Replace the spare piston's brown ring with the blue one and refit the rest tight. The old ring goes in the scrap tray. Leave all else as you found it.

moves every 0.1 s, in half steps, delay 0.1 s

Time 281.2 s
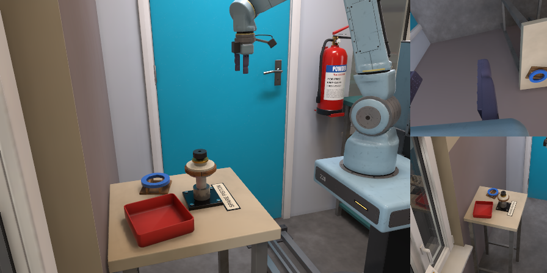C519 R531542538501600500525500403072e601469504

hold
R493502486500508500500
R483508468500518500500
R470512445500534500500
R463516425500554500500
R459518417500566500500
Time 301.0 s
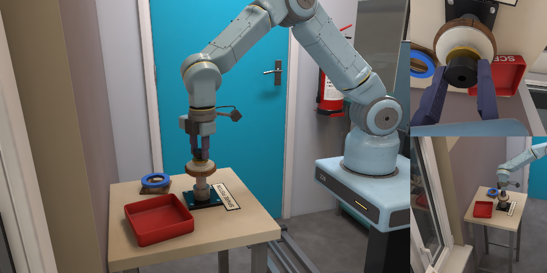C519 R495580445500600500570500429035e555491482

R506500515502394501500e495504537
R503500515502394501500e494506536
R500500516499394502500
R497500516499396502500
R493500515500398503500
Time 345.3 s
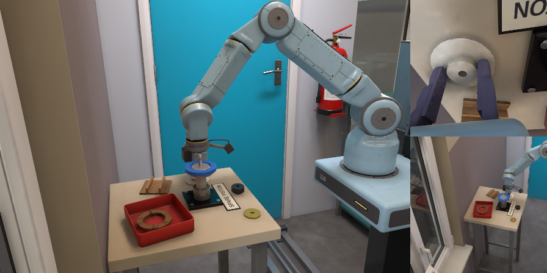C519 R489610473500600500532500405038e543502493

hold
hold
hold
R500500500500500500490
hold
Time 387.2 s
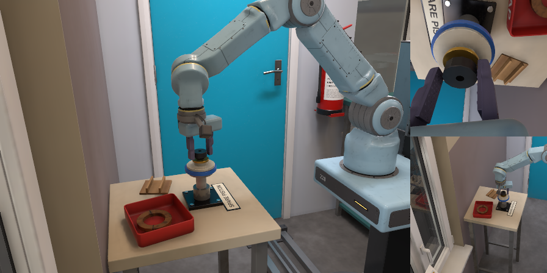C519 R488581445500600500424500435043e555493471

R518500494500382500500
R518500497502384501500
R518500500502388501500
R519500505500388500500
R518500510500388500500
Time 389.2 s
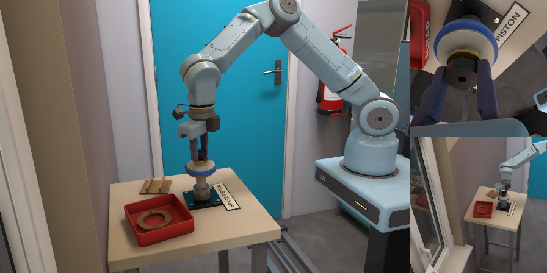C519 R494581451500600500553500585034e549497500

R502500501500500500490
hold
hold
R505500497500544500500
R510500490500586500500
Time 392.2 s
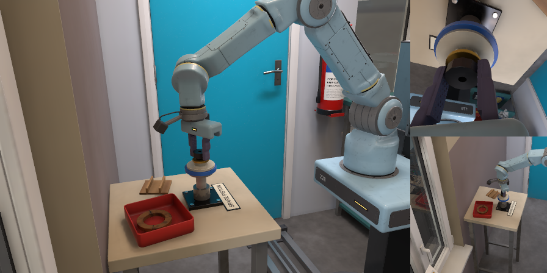C519 R489581451501600500434501575034e559492462

R505498504502532501500
hold
hold
R500498503502502501510
R499494504502502501509
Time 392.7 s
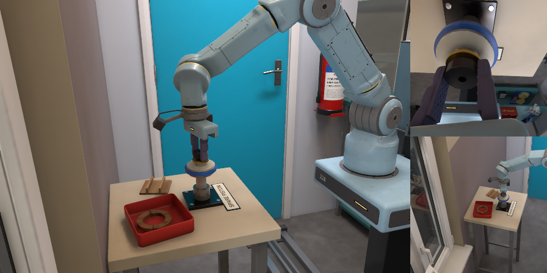C519 R490581451500600499450501587034e561492459

R499478504
R502460501500496500516
R510450503500476500500
R521448507500454500500
R528450510500440500500
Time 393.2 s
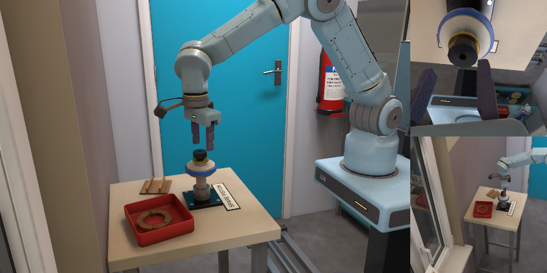C519 R491572452500600500440500580058e564489461

R531456510503432500500
R531458510503428500500
R531458510500432500500
R528462510498448499500
R521468507501464498500
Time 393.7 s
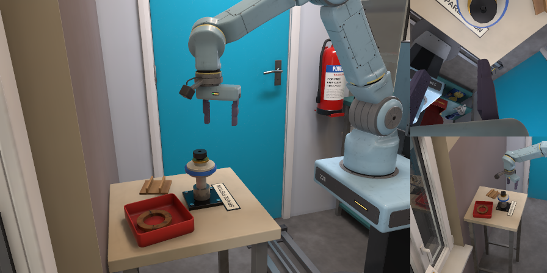C519 R499560455499600500405499530060e573481470

R510482503501482498500
hold
R500500500500500500500
hold
hold
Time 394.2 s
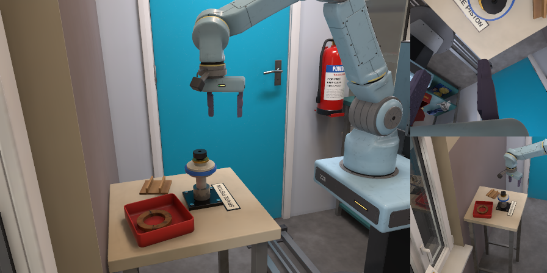C519 R501557456500600500402500518060e576478472

hold
hold
hold
hold
hold
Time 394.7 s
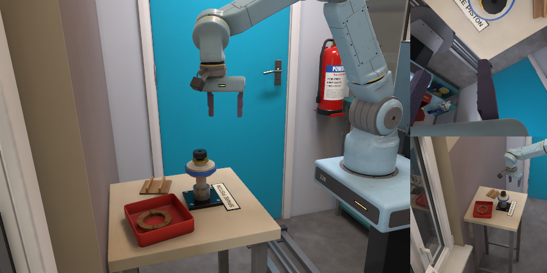C519 R501557456500600500402500519060e576478472

hold
hold
hold
hold
hold
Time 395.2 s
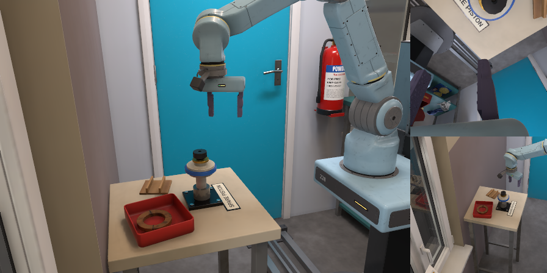C519 R501557456500600500402500519060e576478472

done
